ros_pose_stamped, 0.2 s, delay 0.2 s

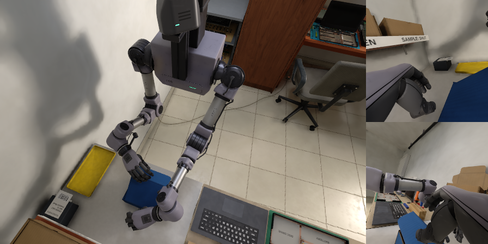R 475 -14 1009, 9 70 -71, 59 53 61, 52, tips 15 13 124, 23 80 125, 5 80 125, -14 80 122, -35 80 109. L 654 -15 913, -3 -51 -86, -71 62 -35, 29, tips 15 -25 125, 22 -69 126, 5 -69 125, -13 -69 122, -33 -70 109. Base. Camera 713 234 1921, -51 -18 -84, -35 94 1
right_pose: {position: {x: 0.4752, y: -0.0143, z: 1.0091}, orientation: {x: -0.306, y: -0.872, z: -0.374, w: 0.077}}
right_gripper: {position: 0.0519}
right_thumb: {thumb_x: 0.0152, thumb_y: 0.0132, thumb_z: 0.1245}
right_index: {index_x: 0.0235, index_y: 0.0798, index_z: 0.1251}
right_middle: {middle_x: 0.0050, middle_y: 0.0804, middle_z: 0.1254}
right_ring: {ring_x: -0.0138, ring_y: 0.0803, ring_z: 0.1219}
right_little: {little_x: -0.0351, little_y: 0.0804, little_z: 0.1093}
left_pose: {position: {x: 0.6537, y: -0.0146, z: 0.9128}, orientation: {x: 0.365, y: -0.892, z: 0.241, w: 0.113}}
left_gripper: {position: 0.0289}
left_thumb: {thumb_x: 0.0149, thumb_y: -0.0249, thumb_z: 0.1247}
left_index: {index_x: 0.0224, index_y: -0.0691, index_z: 0.1256}
left_middle: {middle_x: 0.0050, middle_y: -0.0686, middle_z: 0.1254}
left_ring: {ring_x: -0.0127, ring_y: -0.0689, ring_z: 0.1218}
left_little: {little_x: -0.0328, little_y: -0.0697, little_z: 0.1092}
base: {forward: 0.0000, left: 0.0000, turn_left: 0.000}

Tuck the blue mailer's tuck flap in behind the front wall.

right_pose: {position: {x: 0.4752, y: -0.0146, z: 1.0090}, orientation: {x: -0.306, y: -0.872, z: -0.373, w: 0.077}}
right_gripper: {position: 0.0525}
right_thumb: {thumb_x: 0.0152, thumb_y: 0.0130, thumb_z: 0.1245}
right_index: {index_x: 0.0236, index_y: 0.0800, index_z: 0.1252}
right_middle: {middle_x: 0.0050, middle_y: 0.0802, middle_z: 0.1253}
right_ring: {ring_x: -0.0140, ring_y: 0.0805, ring_z: 0.1219}
right_little: {little_x: -0.0353, little_y: 0.0798, little_z: 0.1092}
left_pose: {position: {x: 0.6543, y: -0.0162, z: 0.9127}, orientation: {x: 0.366, y: -0.892, z: 0.241, w: 0.112}}
left_gripper: {position: 0.0287}
left_thumb: {thumb_x: 0.0149, thumb_y: -0.0248, thumb_z: 0.1247}
left_index: {index_x: 0.0222, index_y: -0.0685, index_z: 0.1250}
left_middle: {middle_x: 0.0050, middle_y: -0.0685, middle_z: 0.1255}
left_ring: {ring_x: -0.0126, ring_y: -0.0689, ring_z: 0.1218}
left_little: {little_x: -0.0324, little_y: -0.0695, little_z: 0.1092}
